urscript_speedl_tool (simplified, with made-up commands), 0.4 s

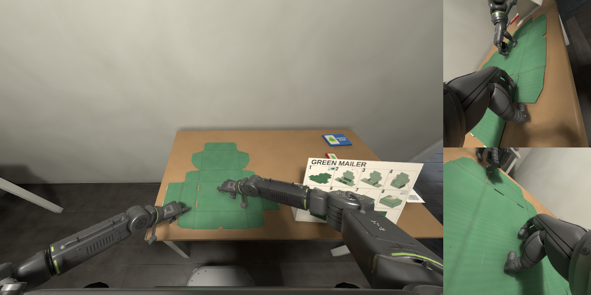R 21 708 339, -11 99 6, -90 -12 42, 24, tips 14 13 90, 14 62 92, 5 37 63, -9 34 55, -18 32 51. L -189 702 231, 11 99 9, -81 14 -57, 22, tips 13 -15 90, 14 -63 91, 5 -37 63, -9 -34 56, -18 -33 50. Base. Head 0 47. Camera 711, 0 73 68, 100 0 0

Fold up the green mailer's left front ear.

right: speedl(in_tool([0.001, 0.000, 0.000, 0.00, 0.00, 0.00]), a=5)
right: rq_move(202)
right: set_thumb([0.000, -0.003, 0.001])
right: set_index([0.002, -0.015, 0.000])
right: set_middle([0.000, 0.000, 0.000])
right: set_ring([0.000, 0.000, 0.000])
right: set_little([0.000, 0.000, 0.000])
left: speedl(in_tool([0.000, 0.000, 0.000, 0.00, 0.00, 0.00]), a=5)
left: rq_move(186)
left: set_thumb([0.000, 0.000, 0.000])
left: set_index([0.000, 0.000, 0.000])
left: set_middle([0.000, 0.000, 0.000])
left: set_ring([0.000, 0.000, 0.000])
left: set_little([0.000, 0.000, 0.000])
set_base([0.000, 0.000, 0.000])
set_head([0.00, 0.00])
